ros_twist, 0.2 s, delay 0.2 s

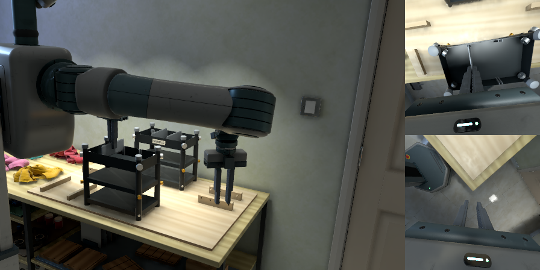R 463 -417 1015, 0 0 -100, 82 -57 0, 25. L 460 176 1061, 1 0 -100, 28 -96 0, 2. Base. Camera -390 -1040 1511, 74 62 -26, 66 -75 5

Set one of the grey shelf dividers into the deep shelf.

right_twist: {linear: {x: 0.000, y: 0.000, z: 0.000}, angular: {x: 0.00, y: 0.00, z: 0.00}}
right_gripper: {position: 0.025}
left_twist: {linear: {x: 0.001, y: 0.001, z: -0.019}, angular: {x: 0.00, y: 0.00, z: 0.00}}
left_gripper: {position: 0.000}
cmd_vel: {linear: {x: 0.000, y: 0.000}, angular: {z: 0.00}}
